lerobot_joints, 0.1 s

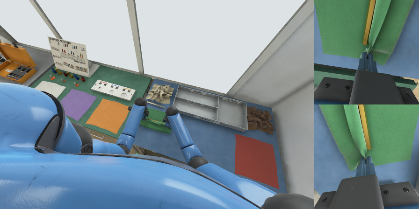R joints -35 12 76 0 -88 -54, 432 30 33, 0 0 -100, 100 -3 0, 2. L joints 3 0 91 0 -91 -94, 438 234 35, 0 0 -100, -100 2 0, 2. Torso joints 806. Base. Camera 95 20 896, 49 15 -86, 29 -96 0
{"right_j1.pos": -34.9, "right_j2.pos": 12.2, "right_j3.pos": 75.9, "right_j4.pos": 0.2, "right_j5.pos": -88.1, "right_j6.pos": -53.5, "right_grip.pos": 2, "left_j1.pos": 2.9, "left_j2.pos": 0.3, "left_j3.pos": 91.1, "left_j4.pos": -0.1, "left_j5.pos": -91.1, "left_j6.pos": -94.1, "left_grip.pos": 2, "t1.pos": 805.9, "forward.pos": 0.0, "left.pos": 0.0, "turn_left.pos": 0.0}

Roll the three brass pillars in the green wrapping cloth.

{"right_j1.pos": -34.1, "right_j2.pos": 13.5, "right_j3.pos": 74.2, "right_j4.pos": 0.2, "right_j5.pos": -87.7, "right_j6.pos": -54.2, "right_grip.pos": 0, "left_j1.pos": 2.8, "left_j2.pos": 1.7, "left_j3.pos": 89.4, "left_j4.pos": -0.1, "left_j5.pos": -90.9, "left_j6.pos": -94.0, "left_grip.pos": 0, "t1.pos": 805.9, "forward.pos": 0.0, "left.pos": -0.1, "turn_left.pos": 0.0}
